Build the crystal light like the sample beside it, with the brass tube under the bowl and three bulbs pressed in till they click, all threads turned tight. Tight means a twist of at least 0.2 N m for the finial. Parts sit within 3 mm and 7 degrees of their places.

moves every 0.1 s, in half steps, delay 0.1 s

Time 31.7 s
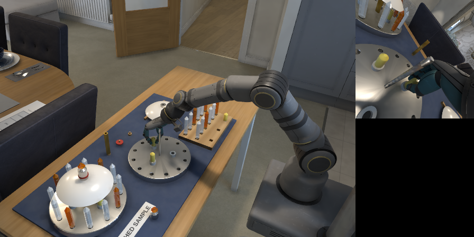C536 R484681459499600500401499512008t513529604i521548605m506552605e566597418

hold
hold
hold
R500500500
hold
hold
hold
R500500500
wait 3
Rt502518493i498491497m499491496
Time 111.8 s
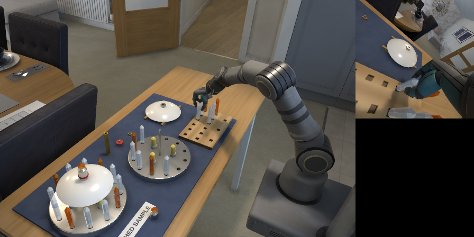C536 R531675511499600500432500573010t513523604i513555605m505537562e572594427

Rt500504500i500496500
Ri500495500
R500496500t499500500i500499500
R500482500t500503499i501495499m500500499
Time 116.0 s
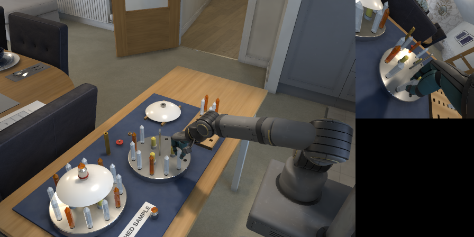C536 R507672431500600500432500573006t513526604i513550606m506538553e586600369

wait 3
Rt501506498i501494498
Rt500502499i500498499
Rt500499500i500501500
Rt500499500i500501500
Rt500498500i500502500
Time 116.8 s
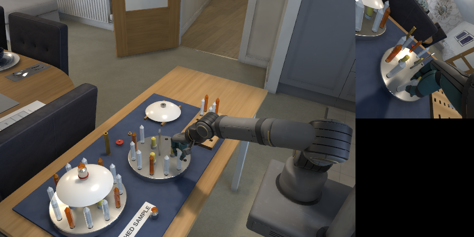C536 R507673431500600500432500573009t513524604i513552606m506538553e586600369

Rt500498500i500502500
Rt500495500i499507500m500500501
Rt500496500i500506500m500501503
Rt500498500m500499504
Rm500498506
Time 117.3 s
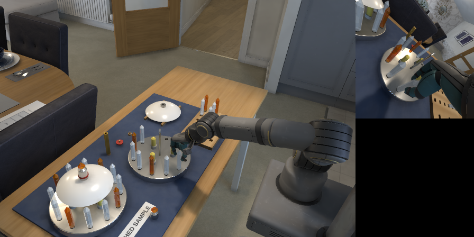C536 R507673431500600500432500573016t513520604i513558606m506538555e586600369

R501496502m500499506
R501480502
R503460507m500500502
R513440529m500500502e516486507
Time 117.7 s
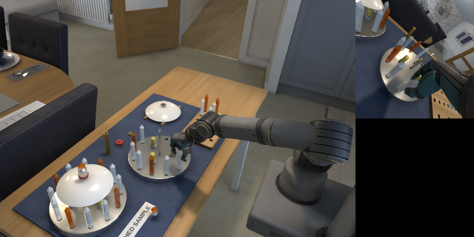C536 R508671431500600500432500573015t513520604i513559606m506537561e587600369

R527430558e516472524
R543438591e513460544
R554454614500498500500e510450565
R563472630e507446581
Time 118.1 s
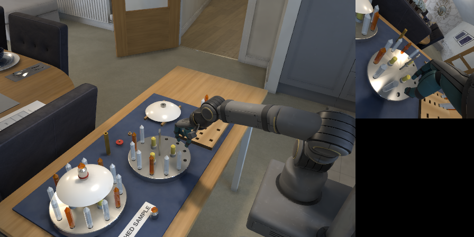C536 R513661442500600500432500573015t513520604i513559606m506537562e589594374

R565484636500498500500e507448591
R566490639500498500500
R566496638
R566498638500498500500
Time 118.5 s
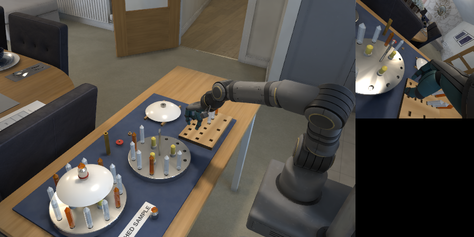C536 R521659460500600500431500572015t513520604i513559606m506537562e590588385

R565502636500498500500
R563504630
R559504625e512488598
R557506622501498502500e487500578
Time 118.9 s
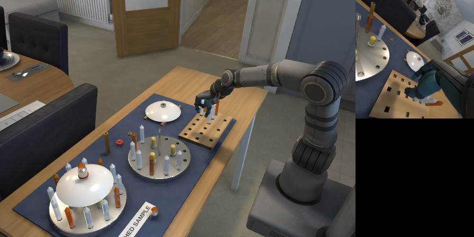C536 R532660483500600499430501571015t513520604i513559606m506537562e593582407

R557512622e461512566
R554532612e447520563
R544558592e443526565
R532576567
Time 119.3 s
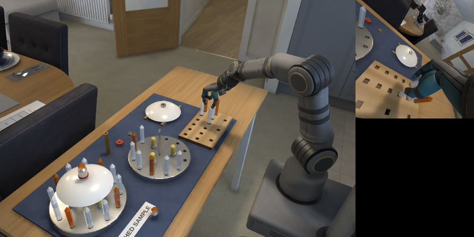C536 R540663500500600500429500571015t513520604i513559606m506537562e586584417

R521576539
R512560519
R505538507
hold
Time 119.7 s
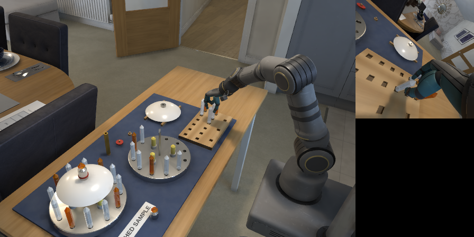C536 R543673505500600499429500571015t513520604i513559606m506537562e582587423

hold
hold
hold
R500500500t500502500i500497500
R501498497t500505500i500494500
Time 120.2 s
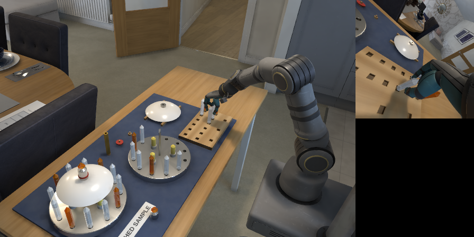C536 R543674505500600500429500571015t513520604i513559606m506537562e581588424

hold
Rt500504500i500494500
R500500500t500504500i500494500
R500498500t500504500i501494500
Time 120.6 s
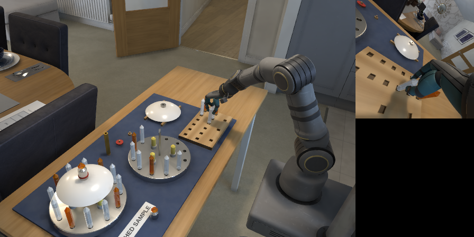C536 R543674504499600500429500571007t513525605i513552606m506537562e582587423

R500484500t500503499i500496498
R495466498t500507498i501492497m500500498
R471450485t501509497i501492497m500500497
R441444469t501510497i502491497
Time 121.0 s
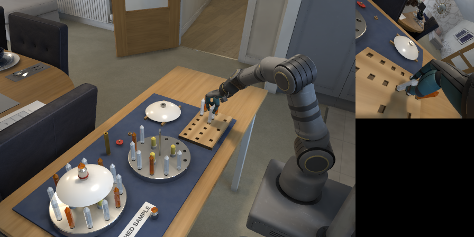C536 R543672504500600500430500571006t513525605i513550605m506537562e583587423

R409452452m500500497
R386466439t501508498e465512449
R374480433i501491497m500500497
R368488429502502499500
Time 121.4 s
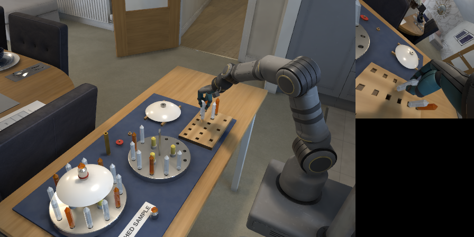C536 R529665497500600500429500571005t513526604i514550605m506537558e579587415

R365494427
R365498427m500500498
R365500427
R368504429500502500500
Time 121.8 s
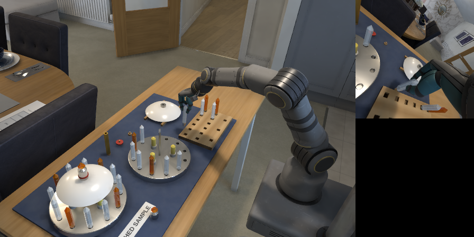C536 R508663486500600500430500572005t513525604i513550605m506537556e569594407

R372508429m500500498
R381512434e440564467
R409520452e453554477
R440526467e467540487
